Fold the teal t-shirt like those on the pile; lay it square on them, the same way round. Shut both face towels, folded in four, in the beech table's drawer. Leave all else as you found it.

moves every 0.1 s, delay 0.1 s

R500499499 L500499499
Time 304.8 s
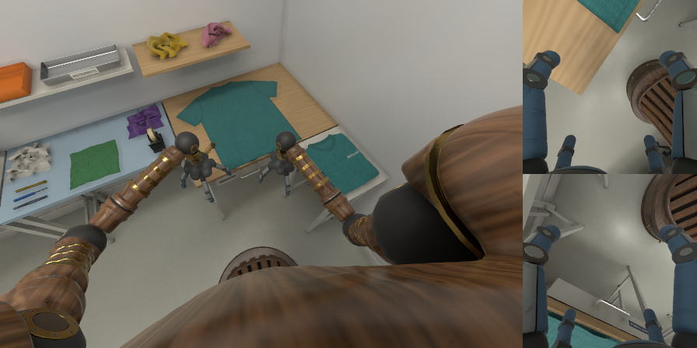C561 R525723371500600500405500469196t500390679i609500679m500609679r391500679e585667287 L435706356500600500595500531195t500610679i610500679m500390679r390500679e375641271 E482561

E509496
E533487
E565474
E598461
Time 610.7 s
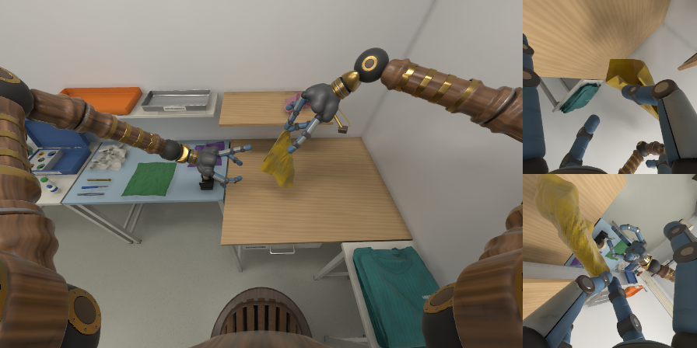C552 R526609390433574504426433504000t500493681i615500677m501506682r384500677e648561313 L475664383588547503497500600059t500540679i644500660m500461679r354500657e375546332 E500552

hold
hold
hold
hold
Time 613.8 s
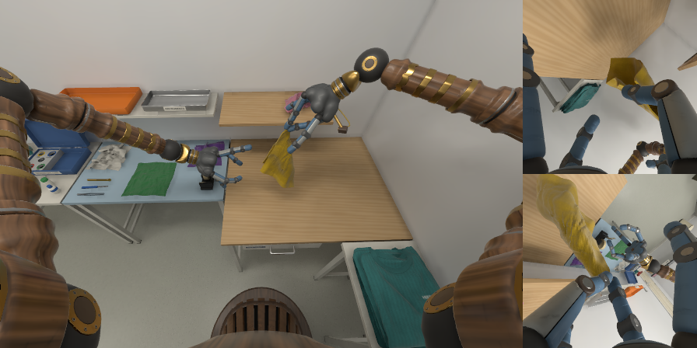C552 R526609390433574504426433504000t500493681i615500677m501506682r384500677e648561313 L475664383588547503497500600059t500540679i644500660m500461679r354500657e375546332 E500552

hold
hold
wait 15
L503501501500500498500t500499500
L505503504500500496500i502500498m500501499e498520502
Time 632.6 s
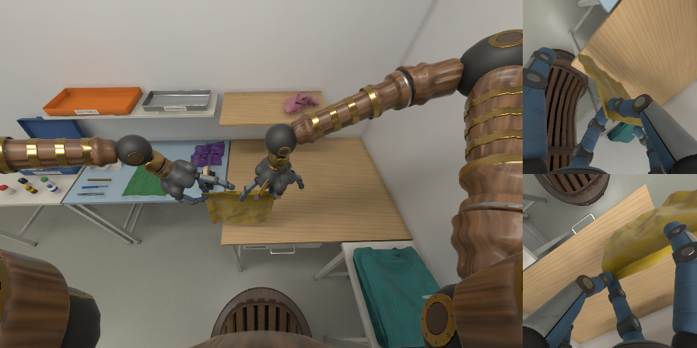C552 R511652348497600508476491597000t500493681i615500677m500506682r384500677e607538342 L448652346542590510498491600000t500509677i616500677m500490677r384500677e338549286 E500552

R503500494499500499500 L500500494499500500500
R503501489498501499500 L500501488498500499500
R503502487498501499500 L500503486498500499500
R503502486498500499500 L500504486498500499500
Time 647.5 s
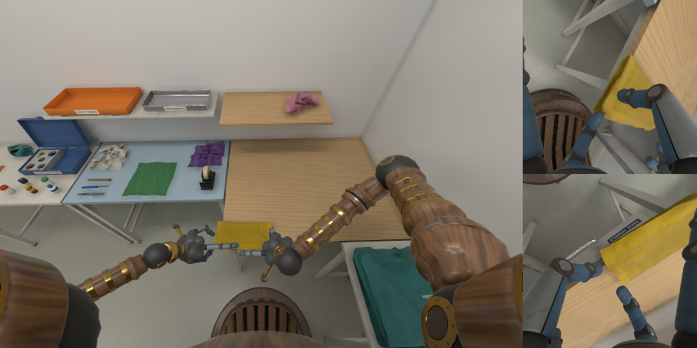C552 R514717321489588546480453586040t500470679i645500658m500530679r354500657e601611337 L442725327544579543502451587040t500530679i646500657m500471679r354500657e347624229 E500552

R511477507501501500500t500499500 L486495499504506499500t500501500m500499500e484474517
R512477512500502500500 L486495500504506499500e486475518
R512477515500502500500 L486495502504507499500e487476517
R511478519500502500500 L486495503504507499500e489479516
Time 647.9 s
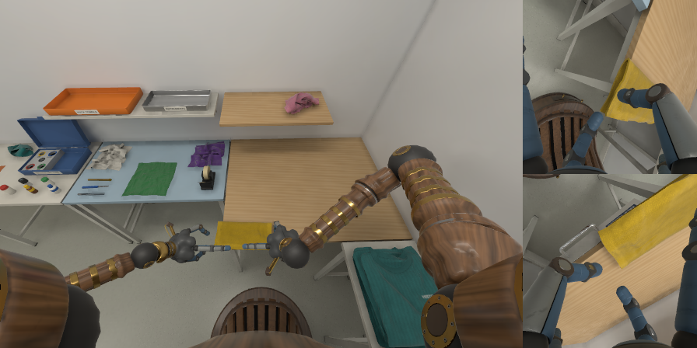C552 R519708325490588546482453586041t500469679i645500658m500530679r354500657e606602339 L435723327549576543509446584041t500530679i646500657m500470679r354500657e340613235 E500552

R511478523500502500500t500499500m500501500 L486495503504507499500t500501500m500499500e491480515
R512479526 L488495503504507499500e493483514
R511481526500501500500 L490495503504507499500e494485513
R510483524500502500500m500501500 L491496502503506499500m500499500e495488512
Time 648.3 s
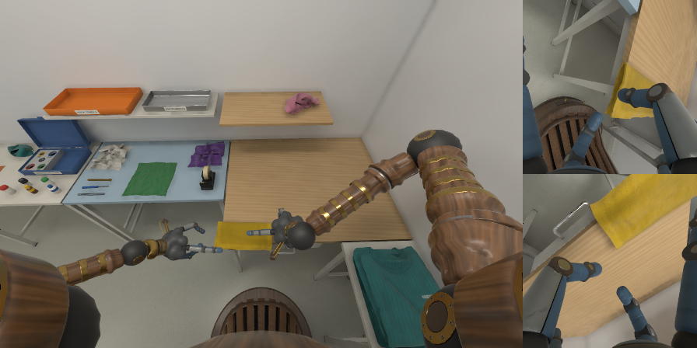C552 R524698336491588546484453587043t500469679i645500658m500531679r354500657e613589339 L429722329555573542517441579043t500531679i646500657m500469679r354500657e336604240 E500552

R508485521 L494496502503505499500e496490511
R507487519 L495498502503504500500e498495507
R507488519501501500500 L494498502503504500500e500499501
R508484525501502500500 L495497503503505499500
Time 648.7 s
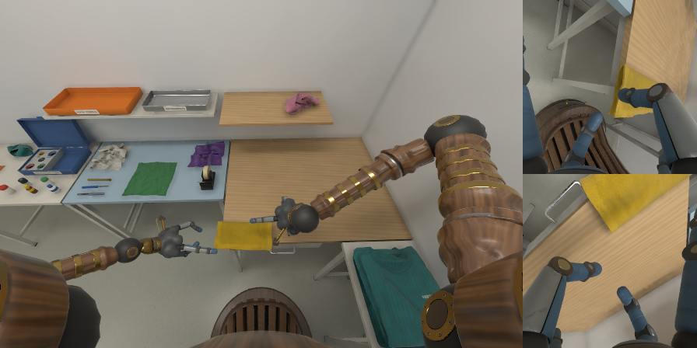C552 R527692345492588546485453587043t500468679i645500658m500531679r354500657e618578339 L426720330558570541522438575043t500531679i646500657m500468679r354500657e334600243 E500552

R510479532500502500500t500499500m500501500e509467498 L494496504504507499500t500501500m500499500
R511475535500502500500e507461498 L495496504505509499500e508518480
R510473535500502500500e506462497 L496497504505509499500e514526478
R510473534500502500500m500501500e505463496 L499499505505509498500e517531477
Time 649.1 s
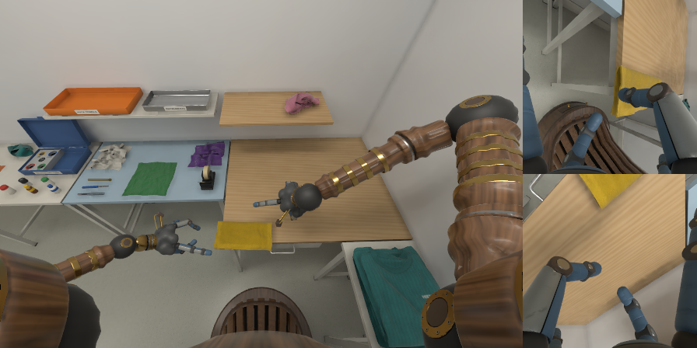C552 R531683360494588547488453587045t500468679i645500658m500532679r354500657e621565339 L423719332564567538530433568045t500532679i646500657m500468679r354500657e337607235 E500552

R510471532499502500500e503463495 L500501503505509498500
R509468531499502500500e503462494 L501501503506509499500
R508467530499502501500e500462494 L501502503506509499500t500501500m500499500e507514503
R508466529e497462493 L501502503505509499500
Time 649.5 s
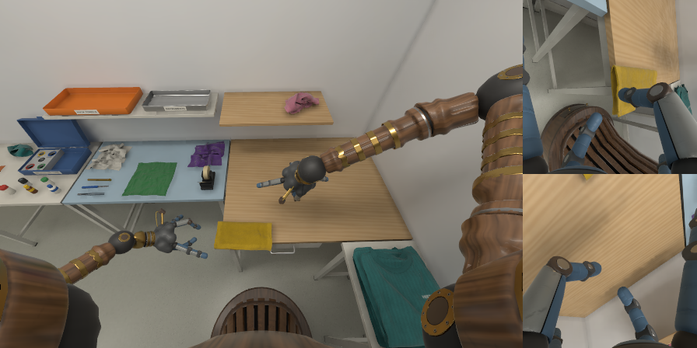C552 R534670374495589545491455589046t500468679i645500658m500533679r354500657e623549336 L423719334571562534536427558045t500532679i646500657m500468679r354500657e343618227 E500552

R508466530499502500500e501470492 L502503503505509498500
R507465530e508486490 L502504503505509498500
R508466529499502500500e507487491 L503504503505509499500t500501500m500499500
R508467530499502500500e507494493 L504504503505509499500
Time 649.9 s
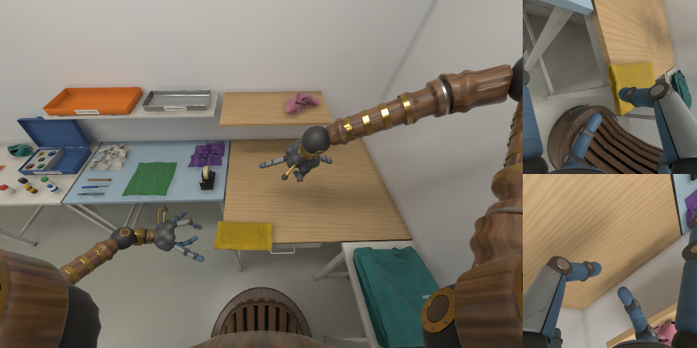C552 R537655387496590544493456590046t500468679i645500658m500533679r354500657e624536332 L424721335577557528542422546047t500533679i646500657m500467679r354500657e347624229 E500552

R507468530e506499495 L503505502505509499500
R506472529499502500500 L503505502505509499500
R506473530 L503505502505509499500
R505476531500502500500 L503505502505509499500
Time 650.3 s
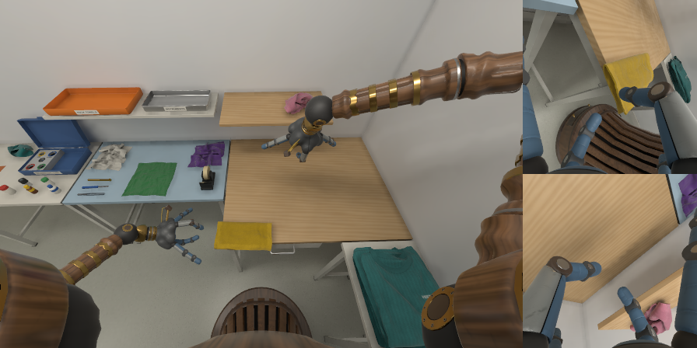C552 R540642401497591542495458591046t500468679i645500658m500533679r354500657e626532329 L425723336581554521546418533048t500534679i646500657m500466679r354500657e349629234 E500552

R504478531500502500500e497508505 L503505501505509499500
R504482530499502500500e498515507 L504505501505508499500
R505485530e494511508 L506504501504507499500
R504487531499501500500e488505510 L506504501504507499500
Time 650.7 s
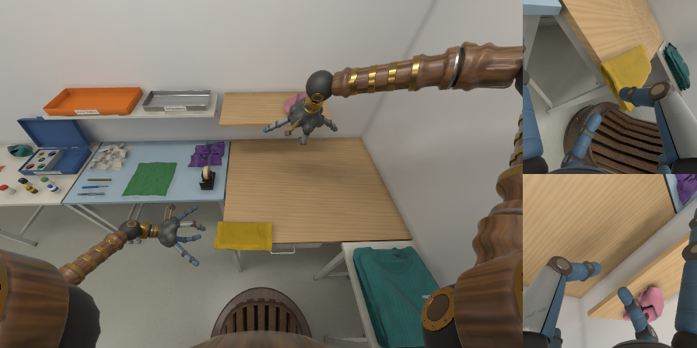C552 R541633415498592540498460591046t500468679i645500658m500533679r354500657e625534330 L426726337585551515548415521049t500534679i646500657m500466679r354500657e352633239 E500552

R503489531e486505511 L507504501503506499500
R503490531499500500500e486508512 L509504500503505499500
R503491531499500500500e485508512 L511505500503505500500
R503492530499500500500 L513505500503505500500
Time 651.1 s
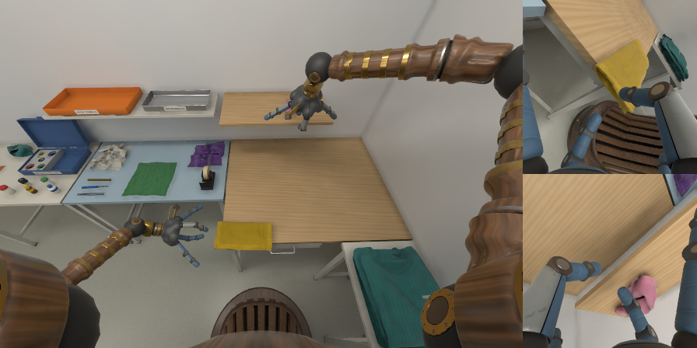C552 R543628429499593538498462593046t500468679i645500658m500533679r354500657e620536334 L430728337587549509548413512049t500534679i646500657m500466679r354500657e355636243 E500552

R503493529499500500500 L513504500502504499500
R502493529499500500500 L513504500502504499500
R502495528t500501500m500499500e479509514 L513504500502504500500
R501496527500500500500t500502499m500497499r501500501 L513504500502504500500
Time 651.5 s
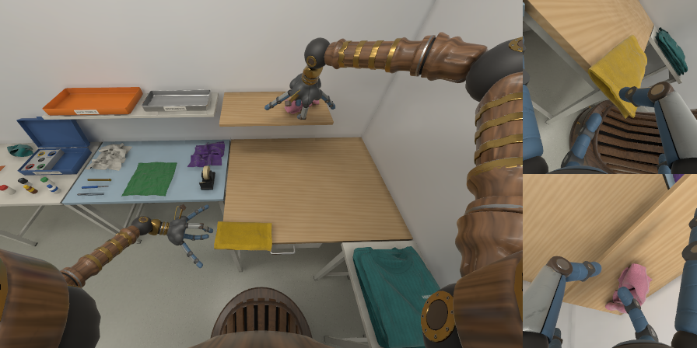C552 R543626442499594535498465594046t500468679i645500658m500533679r354500657e613539339 L435730337588548505547412506049t500534679i646500657m500466679r354500657e357639247 E500552

R502496525499500499500t500500501m501500500r500500501 L512504500502503500500
R502498516t500500501m500500501 L509502499502502500500
R501499506m500500501 L504500499
R501498499
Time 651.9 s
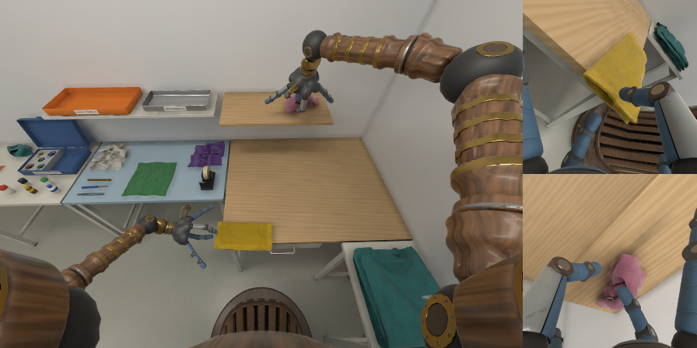C552 R543625451499594533498467594044t500468679i645500658m500532679r354500657e605543344 L439732337588547503547412502049t500534679i646500657m500466679r354500657e359641250 E500552

L501499499500500500500
Rt500500499
L500499499
hold
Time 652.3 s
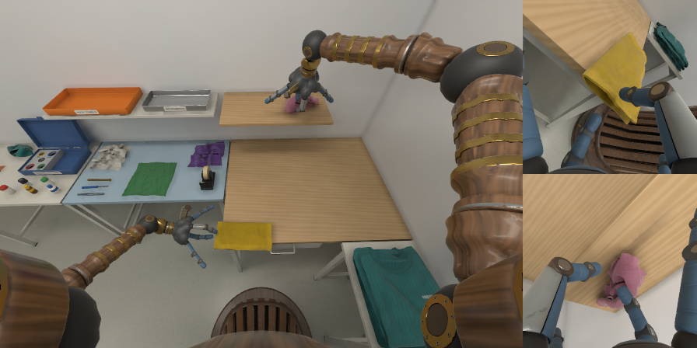C552 R543625452499594534498466594044t500468679i645500658m500531679r354500658e605543344 L439732337588547503547412501049t500534679i646500657m500466679r354500657e359641250 E500552

L500499500
hold
hold
L505498499
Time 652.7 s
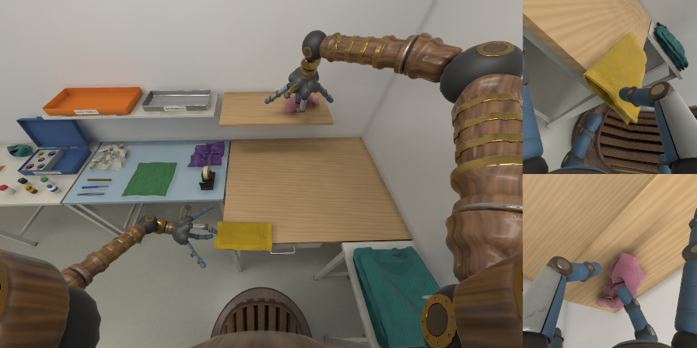C552 R543625452500594534498466594044t500468678i645500658m500531679r354500658e605543344 L439732337588547503547412502049t500534679i646500657m500466679r354500657e359641250 E500552

L510498499
L513499499
L514500500t500499500m500501500
L515499500
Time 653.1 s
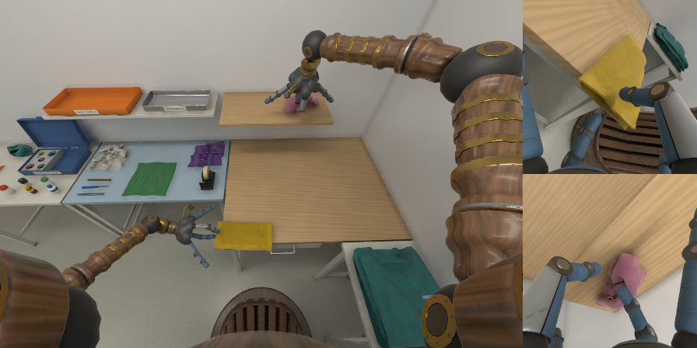C552 R543625452500594534498466594044t500468678i645500658m500531679r354500658e605543344 L443732338588547503547412502049t500534679i646500657m500466679r354500657e359641250 E500552

L515499499
L514499499
L512499499
hold
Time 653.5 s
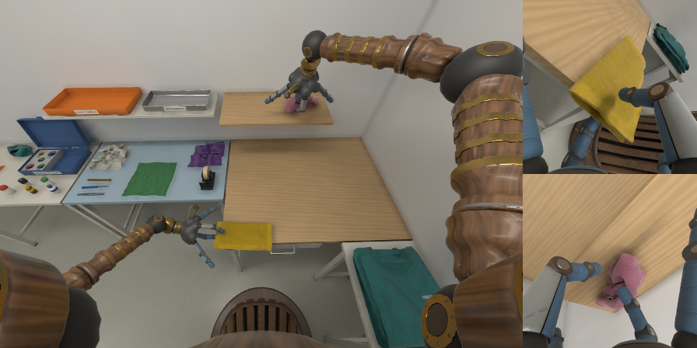C552 R543625452499594534498466594044t500468678i645500658m500531679r354500658e605543344 L449732338588547502547412502047t500533679i646500657m500467679r354500657e360642251 E500552

L502499499
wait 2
L500499500t500498499m500503499r500500501
Lt500494498i497500503m500508497r503500503
L500498499t500499500i501500500m500501500r500500501
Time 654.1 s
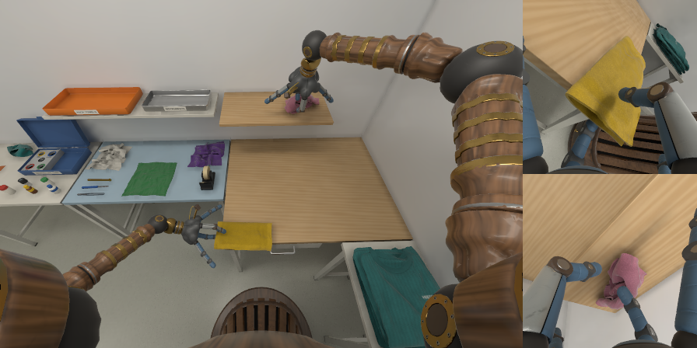C552 R543625452499594534498466594044t500468678i645500658m500531679r354500658e605543344 L450732338588547503547412502046t500533679i646500657m500467679r354500657e361642252 E500552

L500498499t500495498i497500503m500507497r503500503
Lt500500501i501500499m500499502r499500499
L500499500t500497499i499500500m500504499
Lt500492496i495500504m500512494r502500502
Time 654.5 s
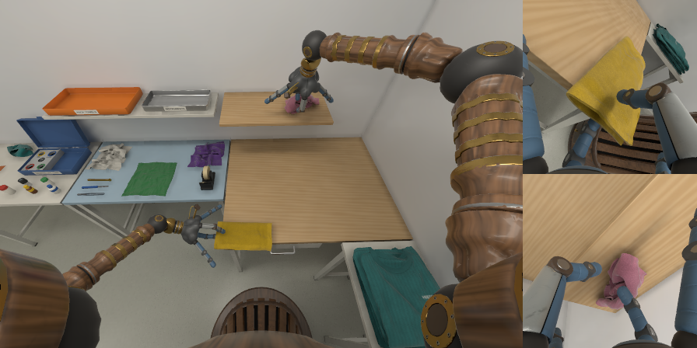C552 R543625452499594534498466594044t500468678i645500658m500531679r354500658e605543344 L450731338588547503547412502036t500528677i644500659m500473677r356500660e360642251 E500552

Lt500499500i501500499m500501500r498500498
Lt500497499i497500503m500505498r501500500
Lt500506503i504500497m500492504r496500496
Lt500499499i500500501m500503499r498500498
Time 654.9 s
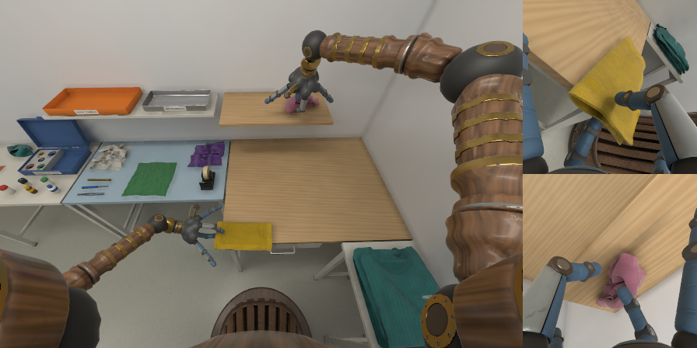C552 R543625452499594534498466594044t500468678i645500658m500531679r354500658e605543344 L449731338588547503547412502028t500525677i643500660m500477676r358500661e360642252 E500552

Lt500502502i503500497m500495503r494500494
L500499499t500499500i500500499m500502500r495500496
Lt500495498i496500504m500507497r499500499
Lt500500501i502500499m500499501r495500495
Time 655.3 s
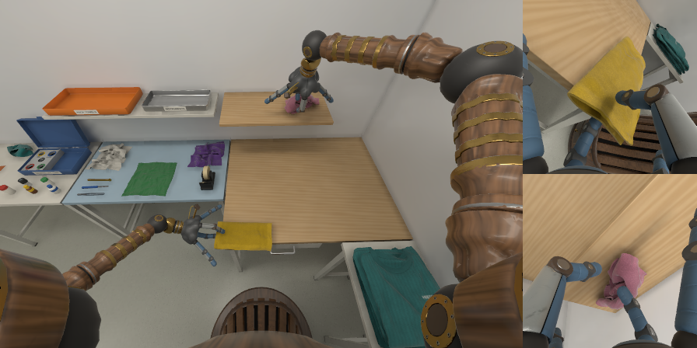C552 R543625452499594534498466594044t500468678i645500658m500531679r354500658e605543344 L449731338588547503547412502032t500526678i644500659m500475677r359500662e360642252 E500552

L501499499501500499500t500501501i501500499m500499501r496500496
Lt500498500i497500502m500503499r497500498
Lt500501500i502500498m500498501r494500495
L500499499t500496498i499500501m500505498r496500497
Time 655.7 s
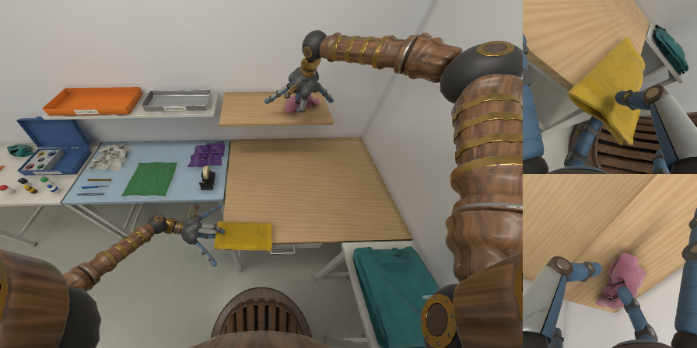C552 R543625452499594534498466594044t500468678i645500658m500531679r354500658e605543344 L449731338589546503546411501029t500525678i643500659m500477677r360500662e361643251 E500552

Lt500501502i504500497m500497503r496500496
Lt500499500i501500499m500502500r499500499
Lt500493497i495500504m500511495r503500502
Lt500499500i500500499m500501500r499500499
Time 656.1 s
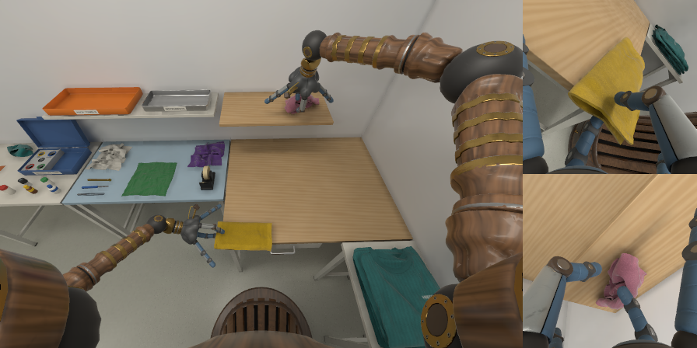C552 R543625452499594534498466594044t500468678i645500658m500531679r354500658e605543344 L449731338589546503546411501027t500524678i646500658m500478678r355500658e361643251 E500552

Lt500494498i498500502m500508496r503500502
Lt500488494i494500505m500516490r507500505
Lt500478486m500530478
Lt500503504i504500497m500493506r496500497
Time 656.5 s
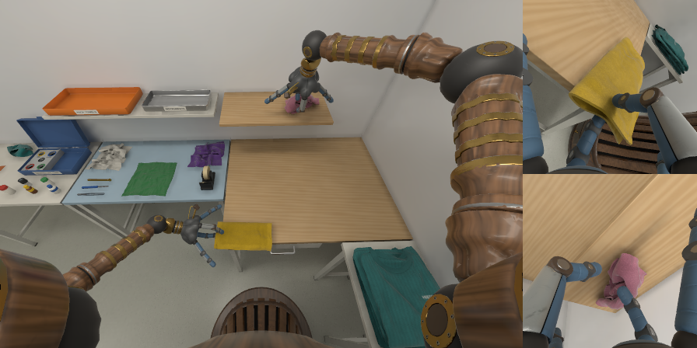C552 R543625452499594534498466594044t500468678i645500658m500531679r354500658e605543344 L449731338589546503546411501009t500516675i642500661m500488673r358500661e361643251 E500552

Lt500502502i505500496m500497503r495500496
Lt500492496i499500501m500511494r501500501
Lt500479486m500529479r508500506
Lt500480487i492500506m500528479
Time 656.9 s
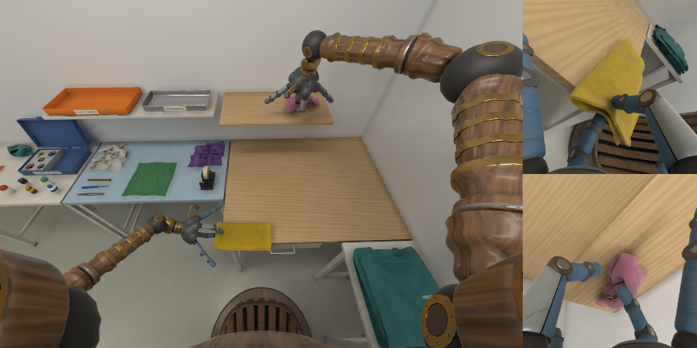C552 R543625452499594534498466594044t500468678i645500658m500531679r354500658e605543344 L449731338589546503546411501006t500514675i642500661m500489674r358500660e361643251 E500552

L502499499i493500505m500526481r508500506
L502500499i495500504m500526480r508500505
Li498500501r508500505
Lr508500505
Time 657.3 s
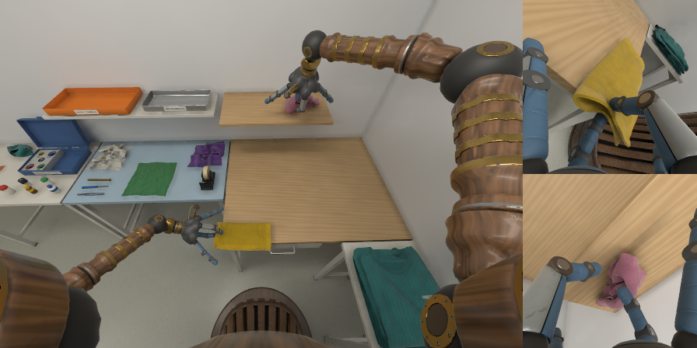C552 R543625452499594534498466594044t500468678i645500658m500531679r354500658e605543344 L450731338589546503546411501002t500512674i629500671m500490673r368500668e361643251 E500552

Lr508500505
Li496500502r509500505
Li494500504r509500504
Li494500504
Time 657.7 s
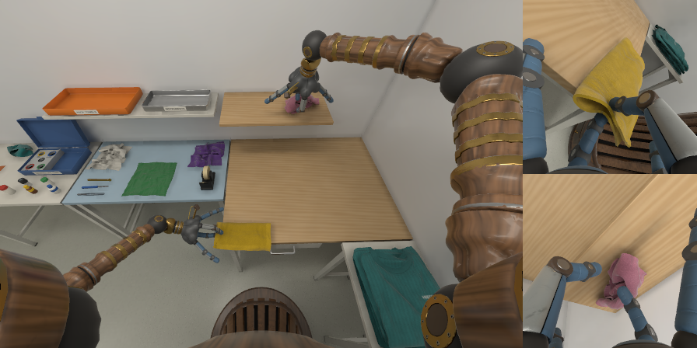C552 R543625452499594534498466594044t500468678i645500658m500531679r354500658e605543344 L450731338589546503546411501002t500512674i629500671m500490673r377500674e361643251 E500552

Li495500503r504500502
Li499500500
hold
Li499500500
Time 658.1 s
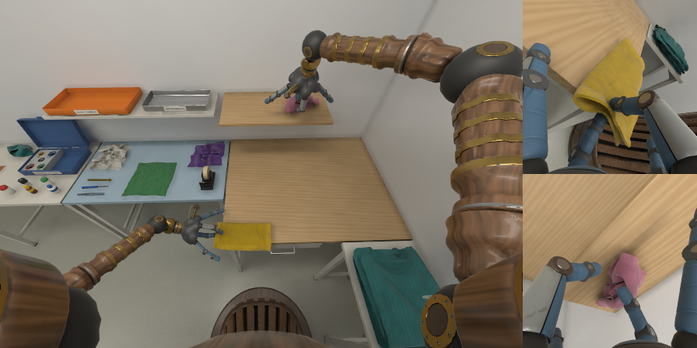C552 R543625452499594534498466594044t500468678i645500658m500531679r354500658e605543344 L450731338589546503546411501002t500512674i622500675m500490673r384500677e361643251 E500552

Li497500501
Li496500502
Li496500502
Li496500502
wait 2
L502499499i498500500
hold
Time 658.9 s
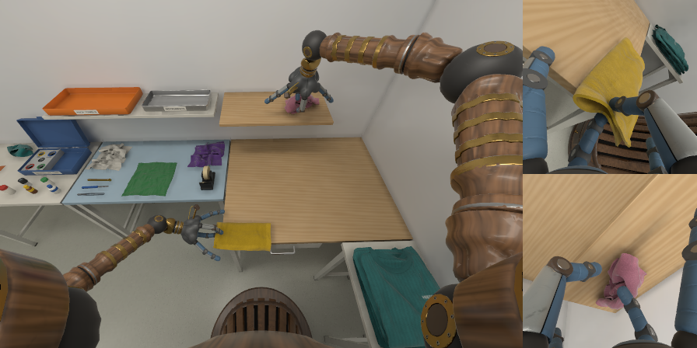C552 R543625452499594534498466594044t500468678i645500658m500531679r354500658e605543344 L449731338589546503546411501002t500512674i617500677m500490673r384500677e361643251 E500552

Li499500500
hold
hold
L501495499500500503500
L501490499499500506500
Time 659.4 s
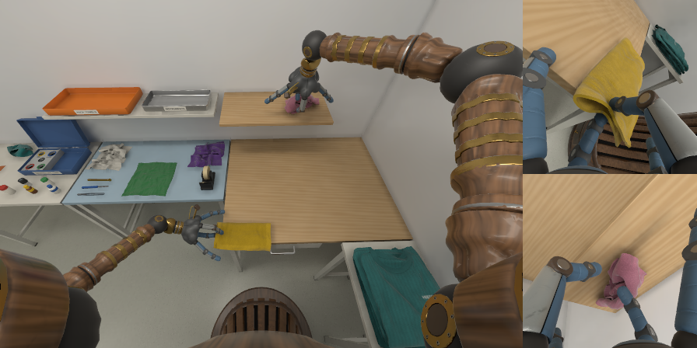C552 R543625452499594534498466594044t500468678i645500658m500531679r354500658e605543344 L450731338589546503546411501002t500512674i615500677m500490673r384500677e361643251 E500552

L501488499499500507500
L502488499500500508500
L503488499500501508500
L503487499500501508500
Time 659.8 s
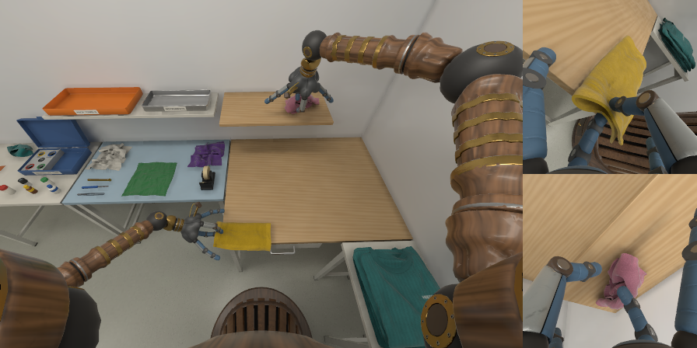C552 R543625452500594534498466594044t500468678i645500658m500531679r354500658e605543344 L450727338583555502555417502002t500512674i615500677m500490673r384500677e355636253 E500552

L503487499500500508500
L503487498500500508500
L504487498500500509500
L504486499500500509500
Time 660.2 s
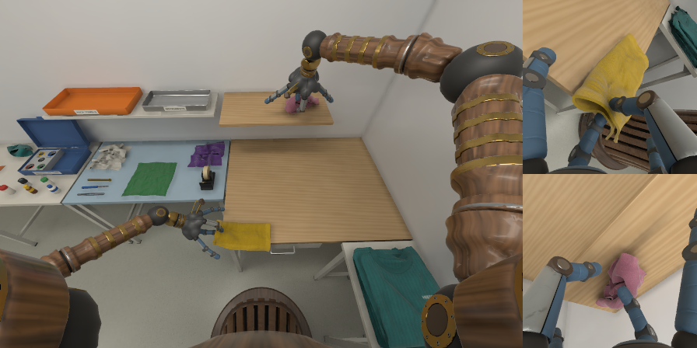C552 R543625452500594534498466594044t500468678i645500658m500531679r354500658e605543344 L451722338576565502565424502002t500512674i615500677m500490674r384500677e348626259 E500552

L505487499500500509500e492476526
L506488499499501510500e494476528
L507487499500501510500m500527479
L508487499500501510500
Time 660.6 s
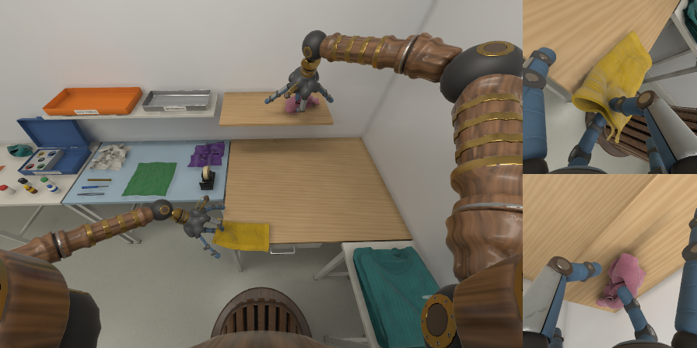C552 R543625452500594534498466594044t500468678i645500658m500531679r354500658e605543344 L452718338566575501575434502002t500511674i615500677m500490674r384500677e344614269 E500552

L509487499500500511500
L510487499500500511500
L512488498500501511500
L512489499500501511500
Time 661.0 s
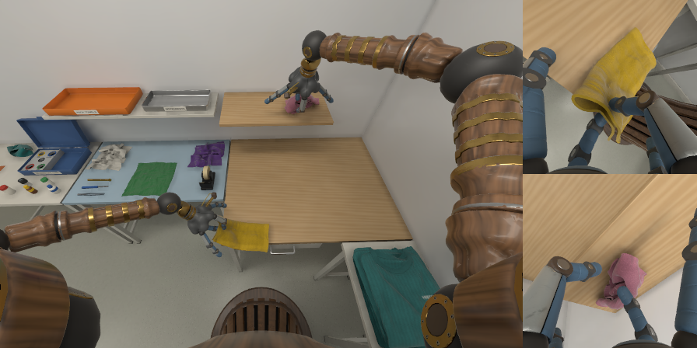C552 R543625451500594534498466594044t500468678i645500658m500531679r354500658e605543344 L455713337553585501585447501002t500511674i615500677m500490674r384500677e343605281 E500552

L513489499499500511500
L513489499500500512500
L515489498500501512500
L517489499500501512500
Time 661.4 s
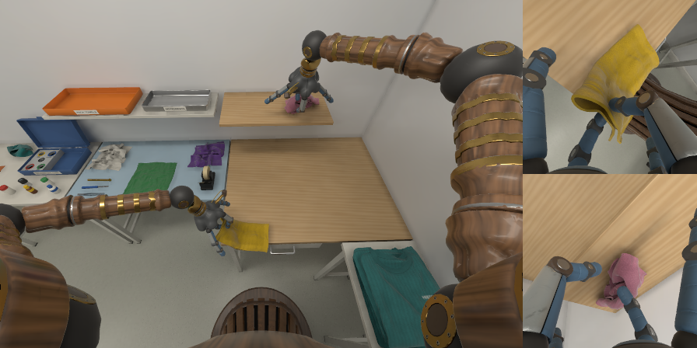C552 R543625451500594534498466594044t500468678i645500658m500531679r354500658e605543344 L460708337538593500593462501002t500511674i615500677m500490674r384500677e348602293 E500552

L518490499500501512500
L517491498500500511500
L512494498500500507500
hold
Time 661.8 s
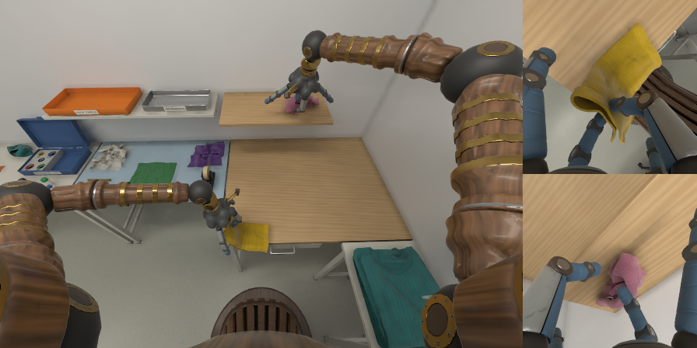C552 R543625451500594534498466594044t500468678i645500658m500531679r354500658e605543343 L466704337521598499598479500002t500511674i615500677m500489674r384500677e357601308 E500552

L500499499
hold
hold
hold
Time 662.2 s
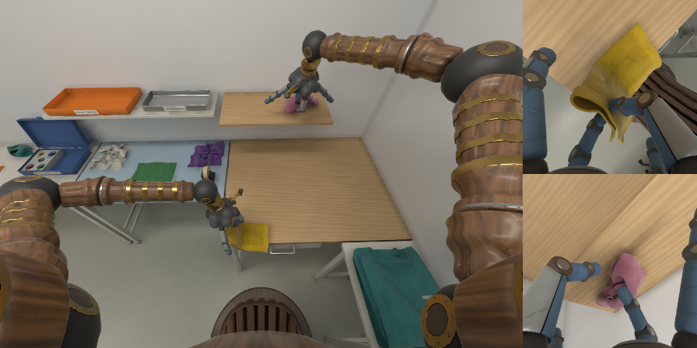C552 R543625451499594534498466594044t500468678i645500658m500531679r354500658e605543343 L467704337519598500598481500002t500511674i615500677m500489674r384500677e359601310 E500552

hold
L500500499
hold
hold
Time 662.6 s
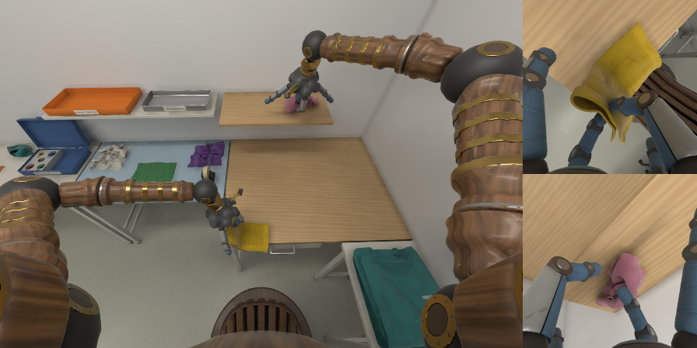C552 R543625451499594534498466594044t500468678i645500658m500531679r354500658e605543343 L467704337519598499598481500002t500511674i615500677m500489674r384500677e359601310 E500552

hold
L509496498500500505500
L518494498500501510500
L523495498500501512500e539504537
L522497498500500512500
